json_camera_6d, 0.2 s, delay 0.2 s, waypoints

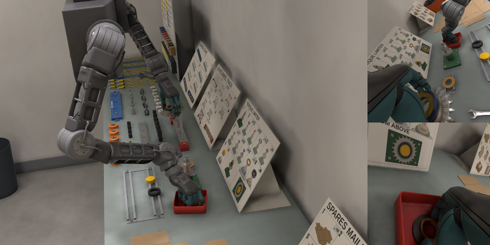R 29 310 1777, 9 90 42, 75 21 -63, 24, tips 16 20 106, 17 73 107, 6 44 75, -10 40 67. L -60 -51 2118, 10 91 41, -56 -29 77, 82, tips 15 2 125, 23 -95 125, 6 -96 126, -10 -43 56. Camera 1024, -9 -91 -41
{"right": {"position": [0.029, 0.310, 1.777], "rotation": [0.658, -0.368, 0.657, 0.747, 0.215, -0.629], "gripper": 0.024, "thumb": [0.016, 0.020, 0.106], "index": [0.017, 0.073, 0.107], "middle": [0.006, 0.044, 0.075], "ring": [-0.010, 0.040, 0.067]}, "left": {"position": [-0.060, -0.051, 2.118], "rotation": [-0.821, 0.305, -0.483, -0.563, -0.290, 0.773], "gripper": 0.082, "thumb": [0.015, 0.002, 0.125], "index": [0.023, -0.095, 0.125], "middle": [0.006, -0.096, 0.126], "ring": [-0.010, -0.043, 0.056]}}

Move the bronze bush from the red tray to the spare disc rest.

{"right": {"position": [0.028, 0.312, 1.779], "rotation": [0.659, -0.366, 0.657, 0.747, 0.217, -0.628], "gripper": 0.018, "thumb": [0.017, 0.024, 0.107], "index": [0.018, 0.069, 0.108], "middle": [0.006, 0.043, 0.075], "ring": [-0.010, 0.040, 0.066]}, "left": {"position": [-0.061, -0.052, 2.117], "rotation": [-0.824, 0.304, -0.478, -0.558, -0.292, 0.777], "gripper": 0.067, "thumb": [0.017, -0.047, 0.118], "index": [0.020, -0.067, 0.124], "middle": [0.007, -0.072, 0.123], "ring": [-0.010, -0.043, 0.056]}}
